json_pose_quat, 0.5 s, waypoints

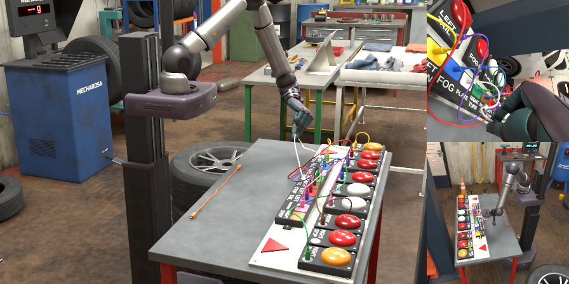R 457 144 157, -15 -60 -79, 95 -30 5, 0, tips 18 38 126, 18 48 125, 6 45 63, -10 43 56, -22 42 51. Base. Camera 877 -1640 764, -37 87 -33, 92 38 -2
{"arm": {"position": [0.457, 0.144, 0.157], "rotation": [0.211, 0.767, 0.553, -0.248], "gripper": 0.000, "thumb": [0.018, 0.038, 0.126], "index": [0.018, 0.048, 0.125], "middle": [0.006, 0.045, 0.063], "ring": [-0.010, 0.043, 0.056], "little": [-0.022, 0.042, 0.051]}, "base": [0.000, 0.000, 0.000]}

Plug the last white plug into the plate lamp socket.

{"arm": {"position": [0.482, 0.108, 0.252], "rotation": [0.204, 0.784, 0.526, -0.257], "thumb": [0.016, 0.058, 0.119], "index": [0.020, 0.033, 0.118], "little": [-0.021, 0.042, 0.052]}}
